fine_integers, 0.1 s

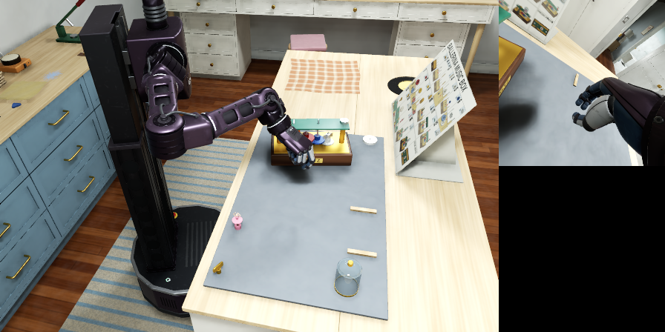R 425 -399 1007, 0 1 -100, 84 -55 0, 13, tips 13 30 102, 19 55 105, 5 56 104, -8 34 55, -18 33 49. Base. Camera 245 -1234 1704, 4 77 -64, 99 -9 -5
42481,-39852,100696,-27605,-14893,-126,1306,1340,2976,10234,1920,5524,10457,544,5560,10406,-799,3408,5457,-1812,3281,4925,0,0,0

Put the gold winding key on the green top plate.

38601,-43852,99735,-28069,-14053,53,2459,1242,2077,10475,2025,5823,10585,543,5847,10562,-799,3411,5522,-1810,3307,5005,-14,1,1
